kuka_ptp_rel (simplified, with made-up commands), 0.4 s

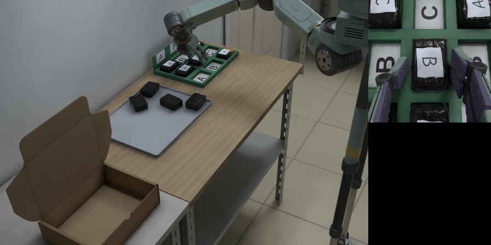R joints 34 109 -112 80 -92 97 134, 818 -113 48, -2 -57 -82, -100 5 0, 60. Torso joints 618. Base. Camera -66 1415 999, 43 -68 -59, -86 -50 -5

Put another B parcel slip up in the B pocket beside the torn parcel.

PTP_REL {A1 3.38, A2 4.85, A3 3.11, A4 9.34, A5 -0.87, A6 -2.03, A7 -4.87}
